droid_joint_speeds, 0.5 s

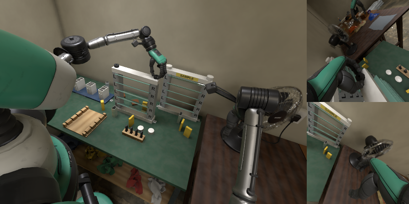R joints 75 31 -35 91 50 -97 18, 600 -174 361, 1 -2 -100, 96 27 0, 66, tips 15 6 125, 23 87 126, 6 87 126, -10 40 66, -21 39 60. L joints 113 45 -98 54 128 -79 -58, 616 281 344, 1 0 -100, -40 92 -1, 24, tips 15 -27 124, 24 -66 125, 6 -67 125, -10 -43 56, -22 -42 51. Torso joints 254. Base. Camera 159 -281 721, 50 61 -62, 82 -57 10

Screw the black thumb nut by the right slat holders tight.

[0.01, 0.00, 0.00, -0.01, 0.00, 0.00, 0.00, 0.32, 0.000, 0.000, 0.000, 0.000, 0.000, 0.000, 0.000, 0.000, 0.000, 0.000, 0.000, 0.000, 0.000, 0.000, 0.000, 0.55, 0.26, -0.60, 0.98, -1.07, 0.65, 2.58, 0.66, 0.001, 0.010, 0.001, 0.000, -0.008, 0.000, 0.000, -0.008, 0.000, 0.000, 0.000, 0.000, 0.000, 0.000, 0.000, -0.003, 0.000, 0.000, 0.000]
